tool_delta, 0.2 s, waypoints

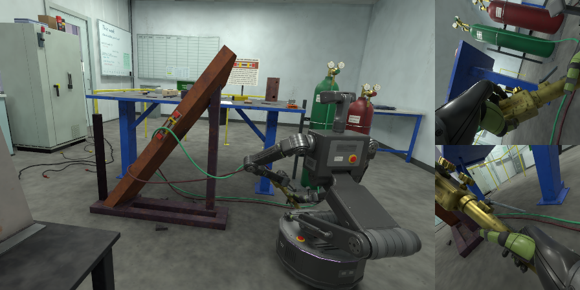R 592 898 1690, -84 47 -28, -30 3 95, 0, tips 91 46 94, 19 44 118, 5 29 82, -8 24 79, -22 32 97. L 500 709 1702, -29 63 72, -55 51 -66, 25, tips 18 -19 125, 16 -73 125, 6 -45 63, -10 -43 56, -22 -42 51. Base. Camera 1102, 1 26 97, 100 -5 0

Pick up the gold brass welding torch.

R499502498499500503500t488519499i501496498m501499492r500501495l501502501 L499500496500500500485t502461486i503528491m500500500r500500499l501501500 B500500500
